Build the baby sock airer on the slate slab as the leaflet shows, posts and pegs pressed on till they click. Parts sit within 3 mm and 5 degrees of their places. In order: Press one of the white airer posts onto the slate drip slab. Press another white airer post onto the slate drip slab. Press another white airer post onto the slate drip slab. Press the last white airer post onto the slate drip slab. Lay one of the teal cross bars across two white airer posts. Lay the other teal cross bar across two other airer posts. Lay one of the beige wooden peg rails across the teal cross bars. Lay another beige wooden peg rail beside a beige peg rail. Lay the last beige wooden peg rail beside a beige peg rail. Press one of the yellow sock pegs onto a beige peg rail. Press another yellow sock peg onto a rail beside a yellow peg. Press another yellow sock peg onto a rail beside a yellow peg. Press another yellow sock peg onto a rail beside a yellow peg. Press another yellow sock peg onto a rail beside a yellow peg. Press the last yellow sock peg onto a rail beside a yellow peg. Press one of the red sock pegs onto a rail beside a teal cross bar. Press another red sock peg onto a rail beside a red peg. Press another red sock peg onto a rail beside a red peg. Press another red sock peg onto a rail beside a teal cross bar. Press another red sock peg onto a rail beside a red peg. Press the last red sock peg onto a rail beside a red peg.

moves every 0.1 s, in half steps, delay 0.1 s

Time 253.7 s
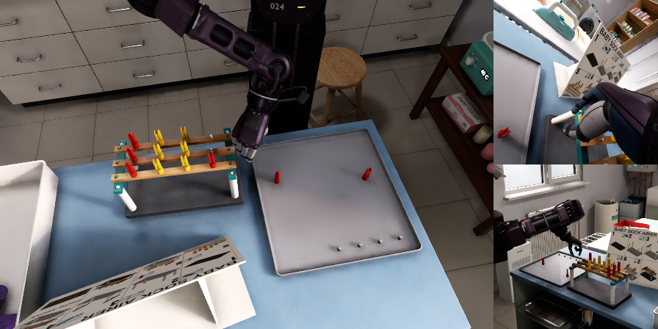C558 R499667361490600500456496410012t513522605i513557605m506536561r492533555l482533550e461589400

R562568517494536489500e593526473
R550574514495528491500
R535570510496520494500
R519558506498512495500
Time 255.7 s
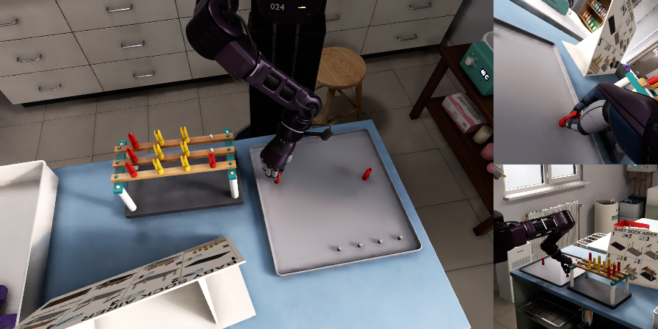C558 R512695364497600496436495423000t513532605i514548606m506537560r492534553l483533548e479608394

R502490501t501508497m500500497r500500498l500500498
R502476501r500500498
R497454501500498500500
R492434503500494500500m500500497r500500498l500501498
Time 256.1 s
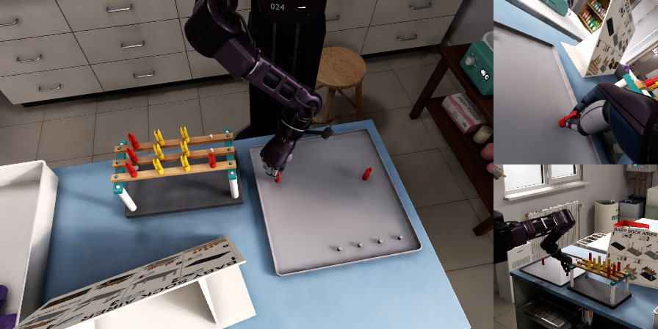C558 R512691364497600496436495423000t513532604i513548606m506537557r492534551l482533546e478605394

R480414502500488500500e460424514
R462402502500478500500e443410524
R445398503499470502500r499501499l500501499
R434402503500464500500
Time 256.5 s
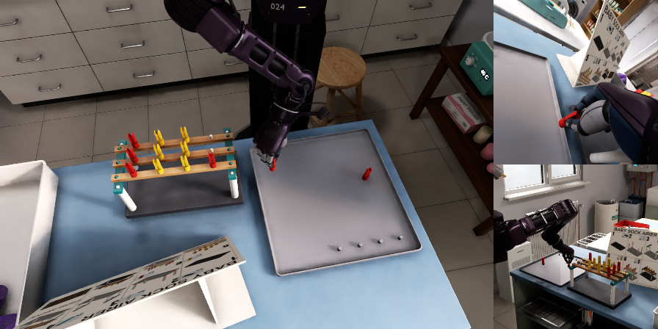C558 R505674364497600496447495416000t513532604i513548605m506537554r492534549l482534544e468589398

R429408504500462500500
R428414503502460501500
R429426506502458501500e385468576
R428434503500458500500e374498582
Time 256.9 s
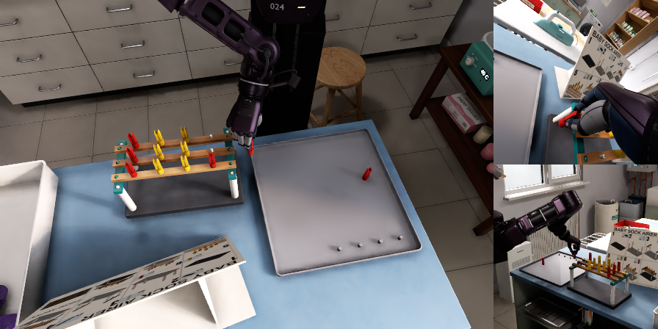C558 R491657365498600496471495405000t513532604i513548605m506537554r491535549l482535544e446578411

R428448503500458500500e375528583
R426460502500460500500e386544583
R436484504500464500500e410554571
R447510502499470502500e433558553
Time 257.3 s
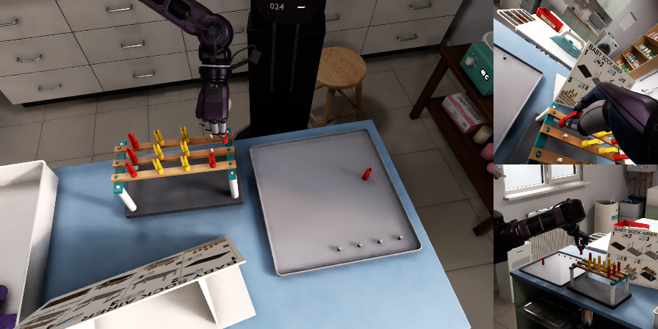C558 R477649365500600495496495400000t513532604i513548605m506537554r491535549l482535544e425584426

R465530501499478502500e454558533
R483536500e475546514
R493530501500496500500
hold
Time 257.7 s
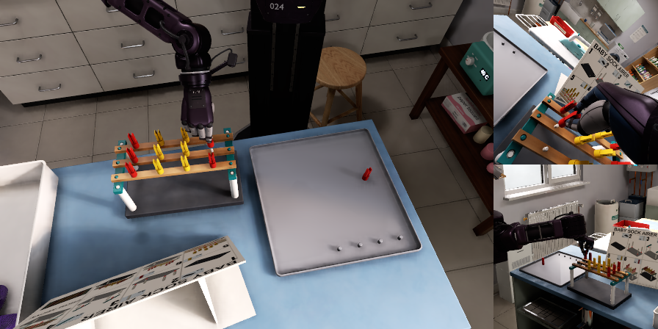C558 R472655365500600495506495400000t513532604i513548605m506537554r491535549l482535544e419593430

R501504503
R504500502
hold
hold
R504500502
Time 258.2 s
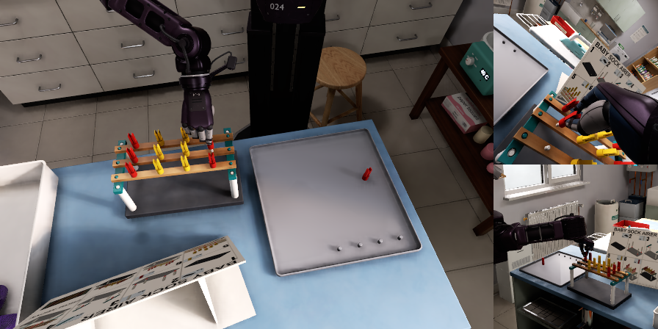C558 R472656365500600495506495400000t513532604i513548605m506537554r491535549l482535544e419594430

R504502502498498499500
R503504503
R503508503
R501510503
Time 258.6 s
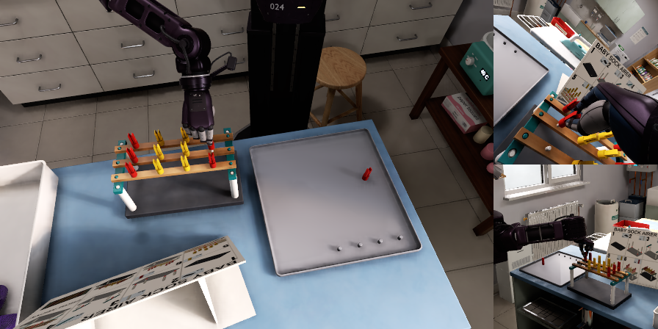C558 R472657365501600494507494400000t513532604i513548605m506537554r491535549l482535544e418595430

R502512501
R502512501
R504512502
R504510502
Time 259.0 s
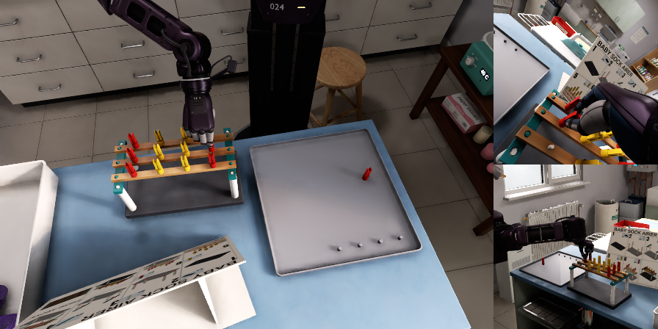C558 R472659365501600494507494400000t513532604i513548605m506537554r491535549l482535544e418596430

R502510501
R502510501
R502512501
R502514501
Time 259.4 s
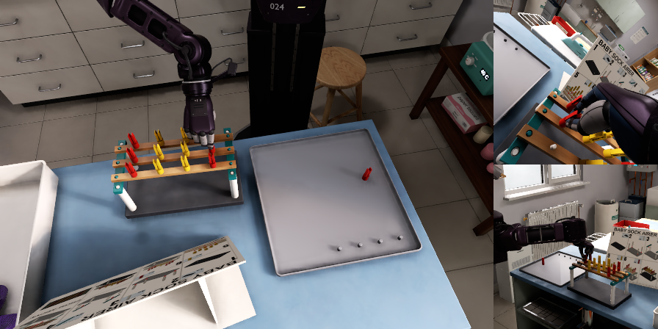C558 R473661365501600494507494400000t512532604i513548605m506537554r491535549l482535544e419597429

R502518501
R502520501
R502520501
R500522500t502507498r500501499
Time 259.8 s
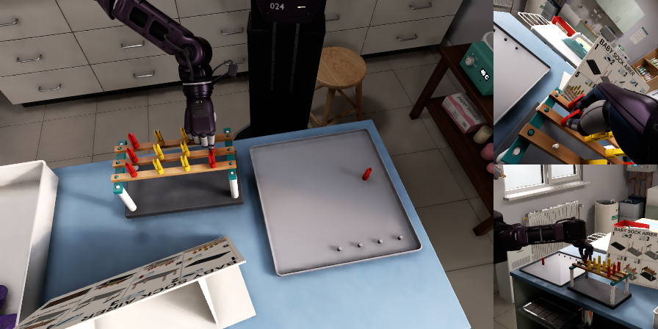C558 R473662366501600493507493400000t512533604i513548606m506537554r491535549l482535544e419598429

R500524500
R501502498t501508498
hold
hold
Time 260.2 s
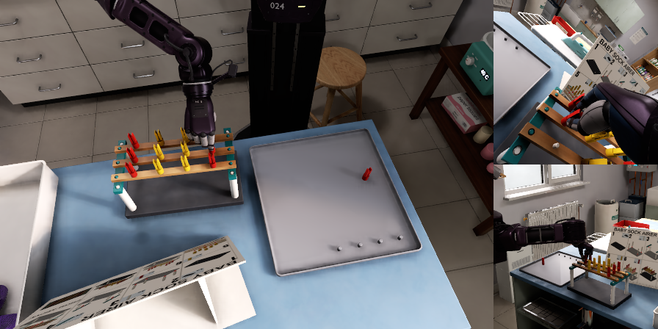C558 R473662365501600494507494400000t512532604i513548606m506537554r491535548l482535544e419598429

hold
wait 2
R501502503t501506498i501495498
R501500503t500502500i500498500
R502496501t500499500i500501500
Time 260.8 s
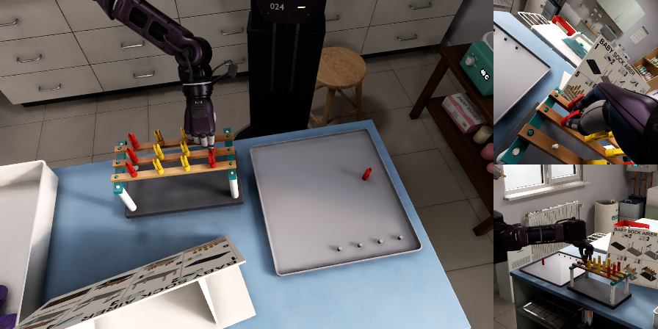C558 R473662365501600494507494400000t512532605i513549606m506537554r491535548l482535544e418598429

R502494501t500496500i500503500
R502488501t500494499i499505499
R504484502t500490499i499509499m500500502r500500501l500500502
R516480502t500493500i499506500m500498504r500499505l500498504
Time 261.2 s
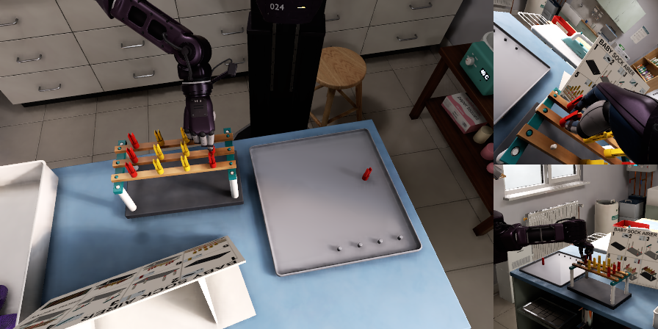C558 R473660365501600494507494400007t512526604i513554605m506537555r491535548l482535544e418597430

R534482501500498500500i500503500m500500506
R563490500500496500500l500500502
R588502501502494501500t501500500r500500502l501500501e548488442
R607514503502492501500m499500502r500500502l501500501e564494429
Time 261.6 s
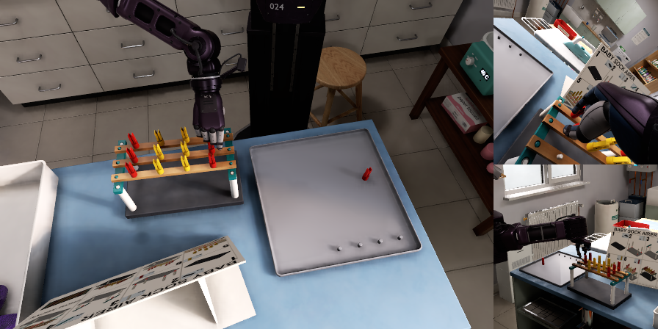C558 R482658365501600495509495401013t512522604i513557605m506537560r491534553l482533548e424595423

R616522502500490500500l500500501e574500424
R620528501500490500500m500500502l500500501e583512424
R618528501500490500500m500500501r500500501l500500501e590516429
R620532501500490500500e592524434
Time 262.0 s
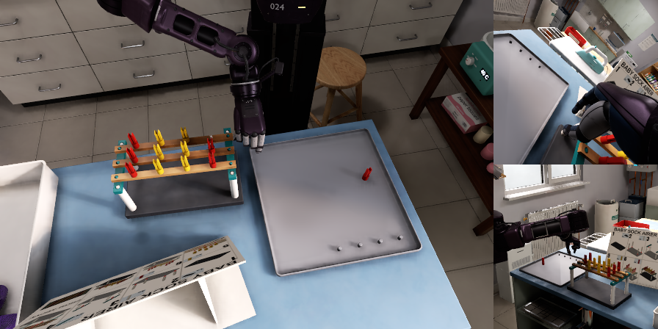C558 R504663365500600495515495401013t513522604i513557605m505536562r491534555l482533549e439596408

R620532503501490498500e600524441
R618534503500492500500
R617534504500492500500
R618536503500492500500
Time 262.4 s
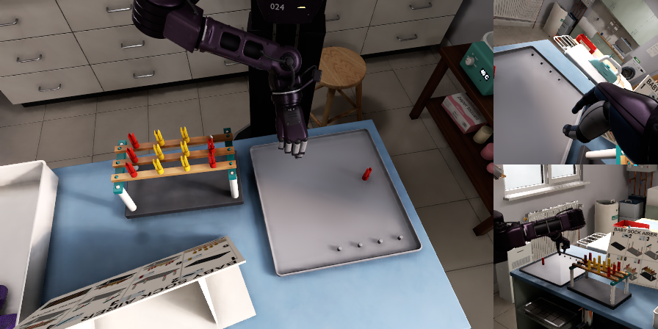C558 R527670365501600496521496402012t513522604i513557605m505536562r491534555l482533550e459601398

R616538502500490500500e604536473
R616540502498490499500e607534481
R615540504498490499500e604542488
R611540504499492497500
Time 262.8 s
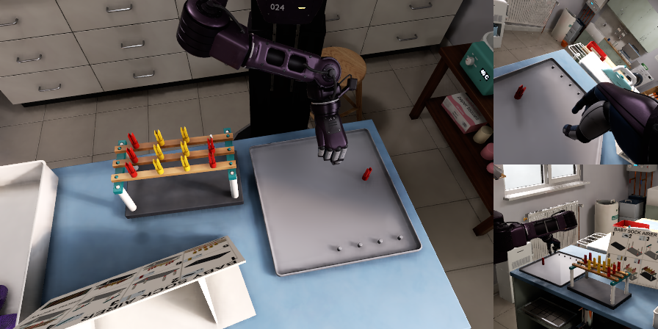C558 R549677365501600496527496404012t513522604i513557605m505536562r491534555l482533550e479608394

R605540502501492498500e576586505
R588538501500494500500e562598512
R571534501500494500500e547592517
R548526500e534562516
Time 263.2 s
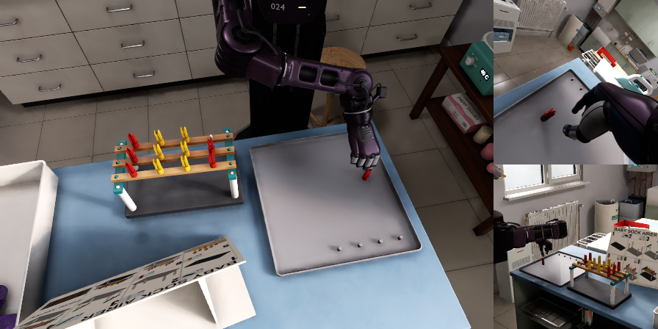C558 R567684366501600497532497405012t513522604i513557605m505536562r491534555l482533550e493624395

R530522501e523544514
R514512502
hold
R500500500
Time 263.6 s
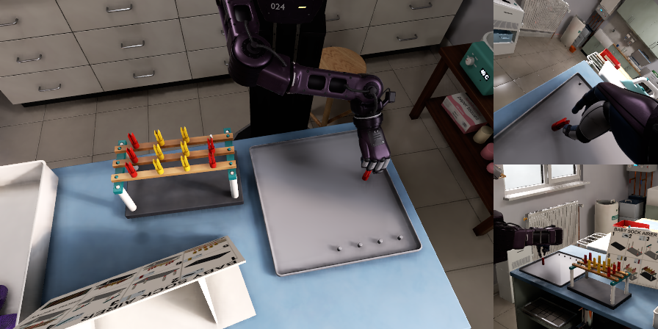C558 R571687366501600497532496405012t513522604i513557605m505536562r491534555l482533550e496630397

hold
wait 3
R497500501
hold
hold
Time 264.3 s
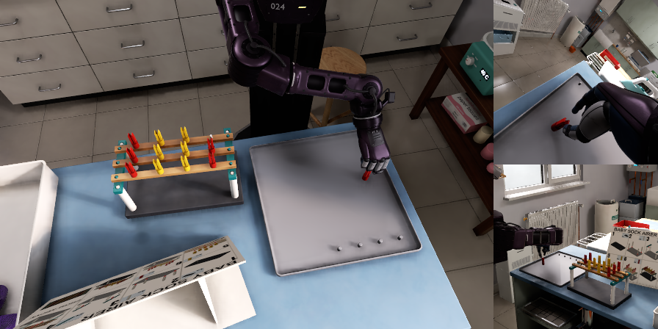C558 R570687365502600497532496405012t513522604i513557605m505536562r491534555l482533550e496630397

hold
R502522501499498502500t500504500i500496500e501524507
R502540501e498546514
R501544503498498499500t500504500i500496500e500550515
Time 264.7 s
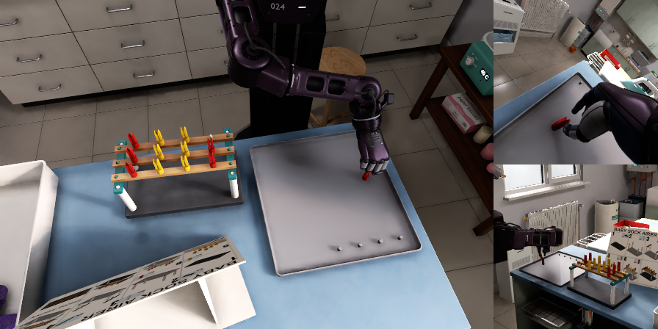C558 R571691365501600496533496406009t513524604i513555605m505536562r491534555l482533550e496634398

R499532502498498499500t500504500i500496500e497536512
R499518502t500504500i501496500e497520507
Rt500504500i501495500
Rt500504500i501495500
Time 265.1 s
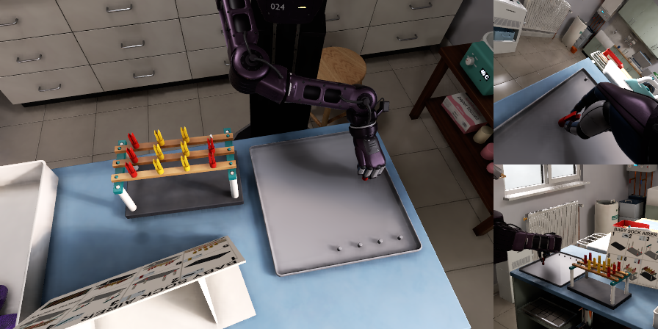C558 R570695365501600496534496406002t513529604i514550605m505536562r491534555l482533550e496639400

Rt500504500i500495500
Rt499500500i500498500
Rt500504498i500495498m500500499
Rt501507497i501493497m500500497r500500498l501500498
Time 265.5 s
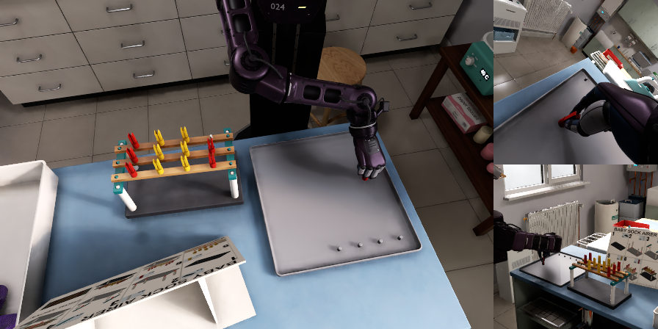C558 R570695365501600496534496406000t512530605i513547606m505536562r491534555l482533550e496639400

R502490501
R502472501t501508498i501493498m500500497r500500498e496496498
R499454502m500500497r500500498l500500498
R495444502r500500498
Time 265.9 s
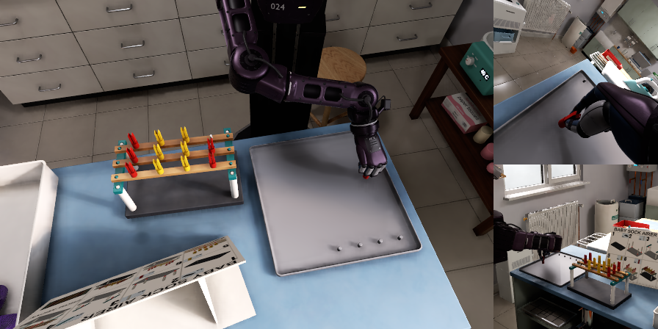C558 R571691365501600496534496406000t513531604i513547606m505537558r492534553l482533547e495638400

R472440504500502500500
R439436507500506500500m500500497r500500498l500501498e437462481
R406434509500508500500e410438476
R390434511500510500500e399410478
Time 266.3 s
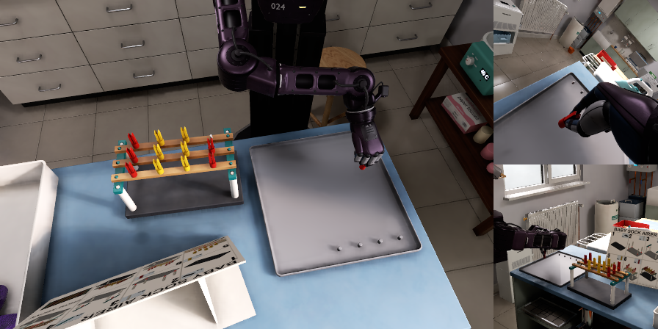C558 R561679366502600495531495405000t513531604i513547606m505537555r492534550l482534545e484630396

R387440512502510501500m500501499r500501498l500501499e399390487
R384442513502510501500e401380499
R384444513502510501500e406380514
R384446513501510503500e411380527
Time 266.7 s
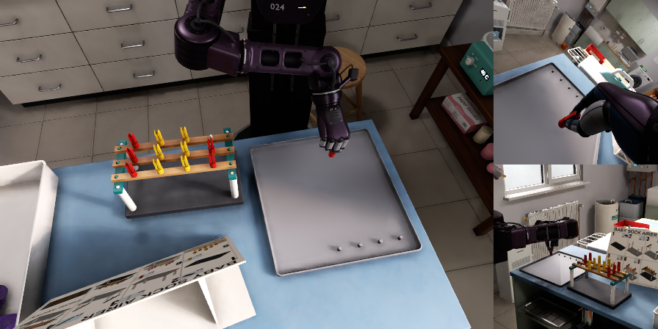C558 R539668368502600495525495403000t513531604i513547606m505538554r492535549l482535544e465609395

R382448514501510503500e411396539
R380450514502510501500e402426551
R380454514502510501500e393454560
R378456513502510501500e391468570
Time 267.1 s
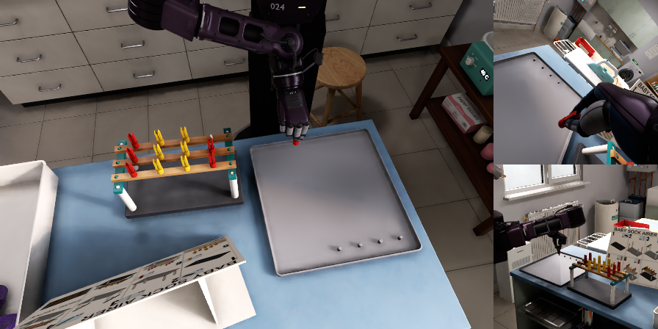C558 R516658371501600495519495402000t513531604i513547606m505538554r492535548l482535544e447594404

R378460513502510501500e397476579
R378462513502510501500e397488588
R378470513502510501500e401506594
R380478514502510501500
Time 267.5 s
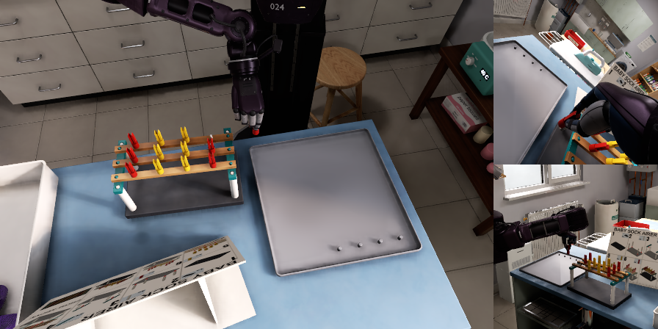C558 R492651373501600495513495401000t513531604i513547606m505538554r492535548l482535544e427592421

R389494513501510503500
R407510512499508502500
R434526508499506502500
R462534502
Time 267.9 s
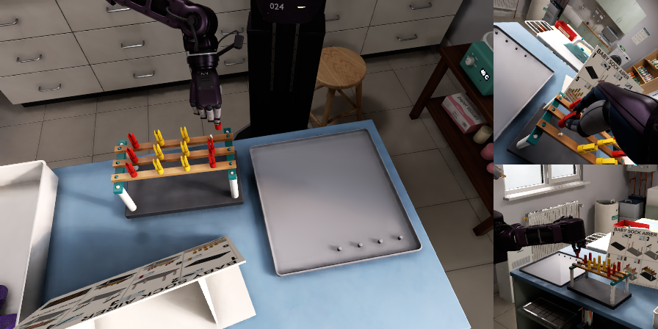C558 R473652375501600495508495400000t513531604i513547606m505538554r492535548l482535544e415597436

R485530500
hold
hold
hold
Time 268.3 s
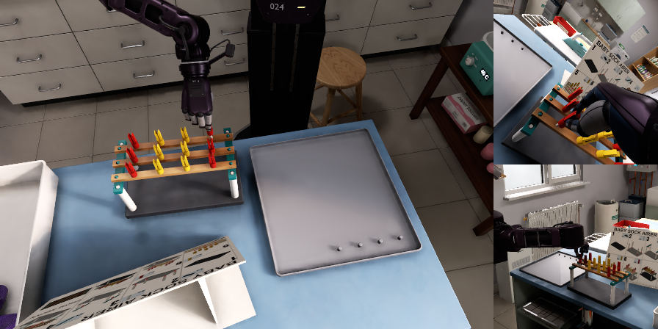C558 R471656375500600495507495400000t513531604i513547606m505538554r492535548l482535544e414599437

hold
hold
hold
R504498500
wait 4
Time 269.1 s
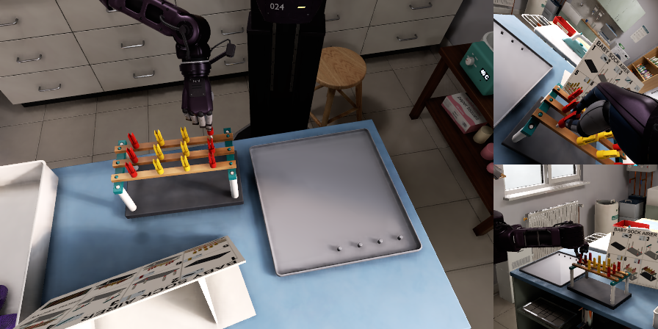C558 R471656375500600495507495400000t513531604i513547606m505538554r492535548l482535544e414599437

R503502503497500497500
R503504503495500496500
R501508503
R502510501
R502510501
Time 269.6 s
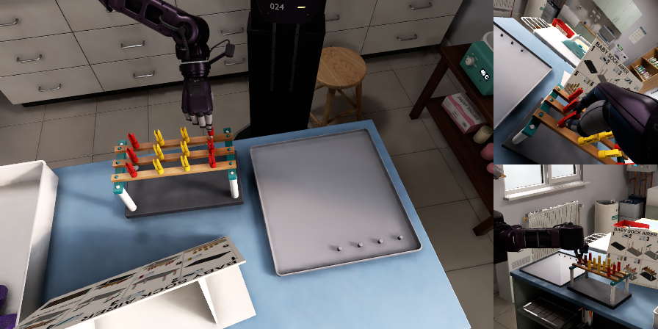C558 R471657375502600493507493400000t513531604i513547606m505538554r492535548l482535544e413601438

R504510500
R502510501
R502512501
R502512501
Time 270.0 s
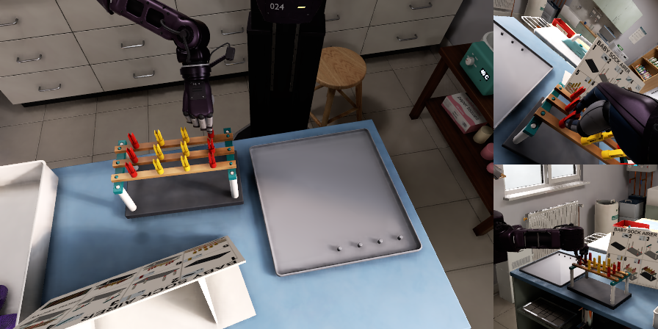C558 R472659375502600493507493400000t513531604i513547606m505538554r492535548l482535544e413602437

R502510501
R502510501
R502512501
R502516501
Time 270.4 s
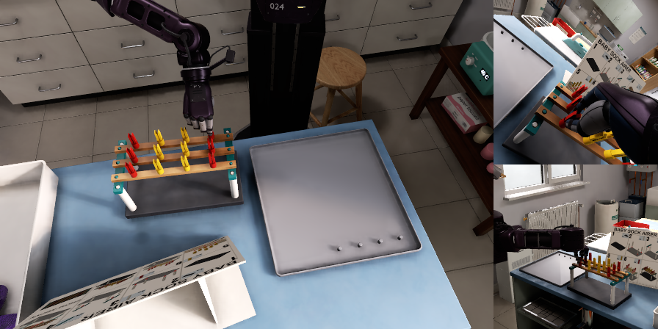C558 R472661375502600493507493401000t513531604i513547606m505538554r492535548l482535544e413603437

R502516501
R502516501e501502498
R502520501i501492497e502502496
R500524500
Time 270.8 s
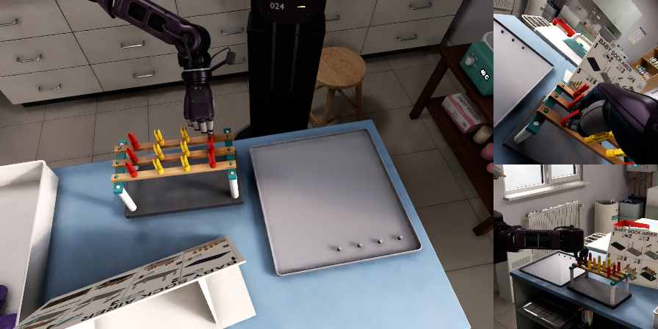C558 R472662375502600492507492401000t512532604i513547606m505538554r492535548l482535544e413602437

R500524500
R501500498
hold
R502502496
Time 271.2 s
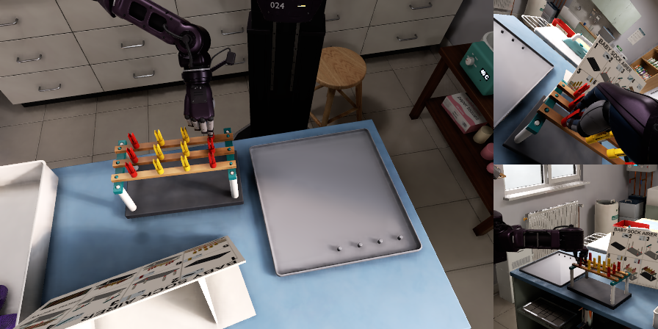C558 R472662375502600493507493401000t512532604i513548605m505538554r492535548l482535544e413602437

hold
Ri501494498
hold
R502502501t501504499i501496499
R502500501t500501500i500499500
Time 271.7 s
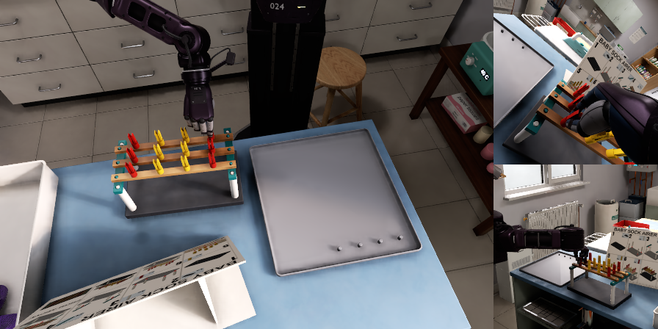C558 R472662375502600493507493400000t512531604i513548606m505538554r492535548l482535544e414602437

R502498501t500498500i500502500
R502496501t500496500i499503500
R502492501t500492500i499508500m500500501r500500501l500500501
R502484501t500492500i499508499m500501503
R504472502t500495500m500499505r500498503l501498503
R504458502i500502500m500500504r500498503l500499503
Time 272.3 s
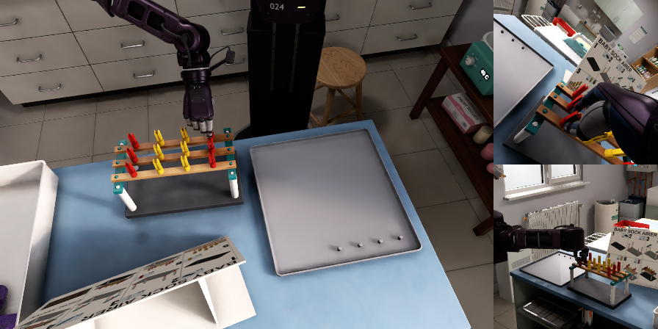C558 R472660375502600493507493400012t512523604i513555605m505538556r492535549l481535545e413601437

R502458501r500498503
R502472501m500500502r500500502l500500502
Rr500500502
Rr500501503l501499502
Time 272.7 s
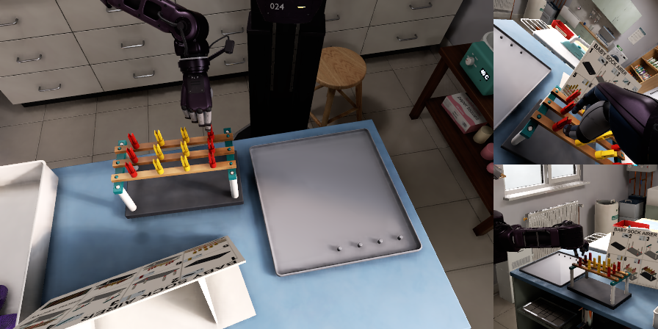C558 R472654375502600493507493400013t512522604i513557605m505537560r492533553l482534548e413599438

Rm500500501r500500501
R502498501t500495500i500505500m500500501r500501501
R502486501t500483500i500517500
R502474501t500473500i500527500m500500501
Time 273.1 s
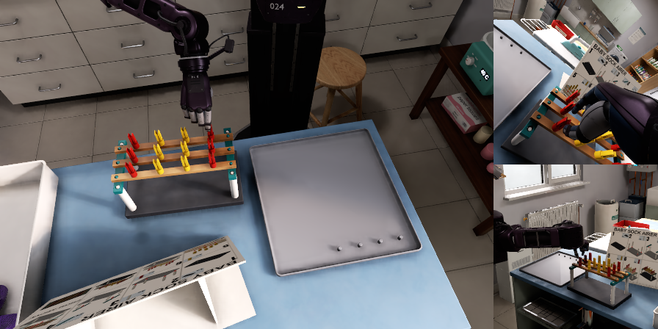C558 R472653375502600493507493400017t512519604i513560605m505537561r492533555l482533550e413599438

R504462502t500474499i500526498m500499501
R504458502
R503456499
R502462501
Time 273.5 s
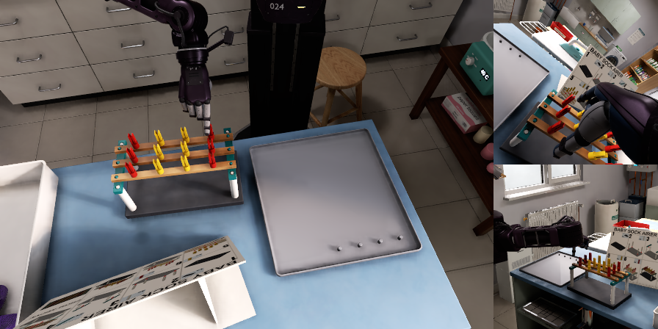C558 R472646375502600493507493400058t512491604i513587605m505536562r492534555l482533550e413596440

R502468501e501480507
R502474501
R503482499
R503488499
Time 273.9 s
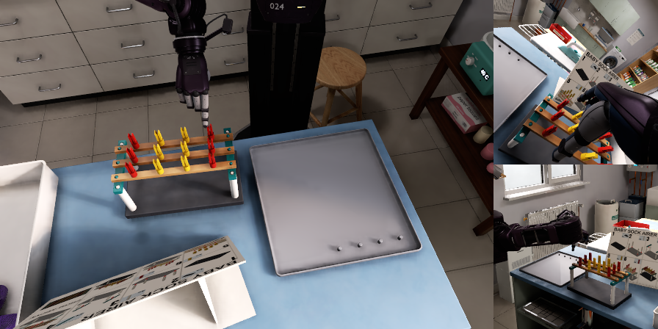C558 R471641375502600493507493400059t512490603i513587604m505536562r492534555l482533550e413593440

hold
R504496502
R504498502
hold
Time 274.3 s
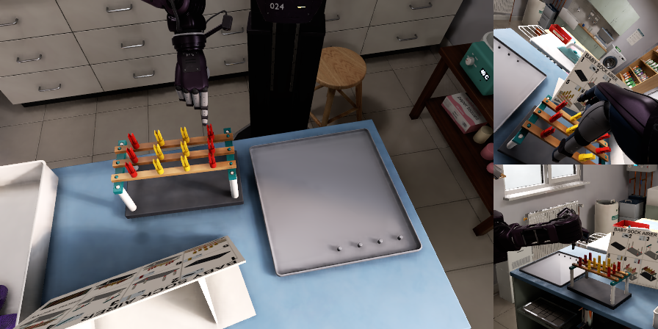C558 R472639375502600493507493400059t512490603i513587604m505536562r492534555l482533550e414592440

hold
hold
hold
hold
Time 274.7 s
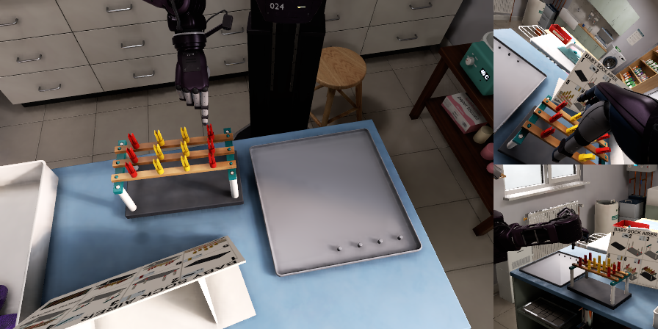C558 R472639375502600493507493400059t512490603i513587604m505536562r492534555l482533550e414592440

hold
hold
hold
hold
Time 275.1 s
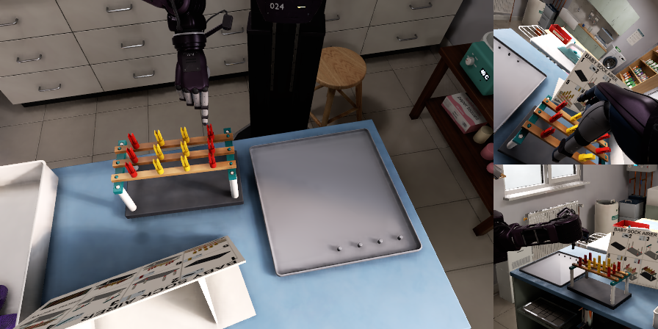C558 R472639375502600493507493400059t512490603i513587604m505536562r492534555l482533550e414592440

done
